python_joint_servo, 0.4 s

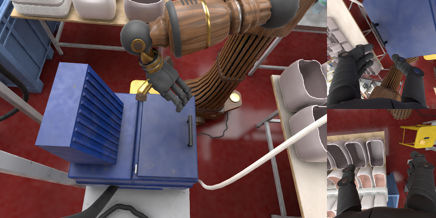R joints -6 144 117 -41 63 108, 435 -370 1369, 0 0 -100, 0 100 0, 126, tips 0 -75 145, 23 74 147, 0 74 147, -23 74 147. L joints -20 129 74 -67 106 -51, 391 664 1422, -48 22 -85, 66 -54 -52, 44, tips 0 34 145, 23 -27 147, 0 -27 147, -23 -27 147. Torso joints 939. Camera 457 951 1980, -5 -41 -91, -100 -3 7
right.servo_j([-0.096, 2.518, 2.050, -0.711, 1.095, 1.879])
right.gripper.move(0.126)
right.move_thumb(0.000, -0.075, 0.145)
right.move_index(0.023, 0.074, 0.147)
right.move_middle(0.000, 0.074, 0.147)
right.move_ring(-0.023, 0.074, 0.147)
left.servo_j([-0.341, 2.251, 1.290, -1.175, 1.857, -0.890])
left.gripper.move(0.044)
left.move_thumb(0.000, 0.034, 0.145)
left.move_index(0.023, -0.027, 0.147)
left.move_middle(0.000, -0.027, 0.147)
left.move_ring(-0.023, -0.027, 0.147)
torso.move(0.939)

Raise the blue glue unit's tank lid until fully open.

right.servo_j([-0.095, 2.518, 2.051, -0.711, 1.095, 1.880])
left.servo_j([-0.507, 2.218, 1.203, -1.191, 1.884, -0.676])
left.gripper.move(0.026)
left.move_thumb(0.000, 0.025, 0.144)
left.move_index(0.023, -0.023, 0.146)
left.move_middle(0.000, -0.023, 0.146)
left.move_ring(-0.023, -0.023, 0.146)
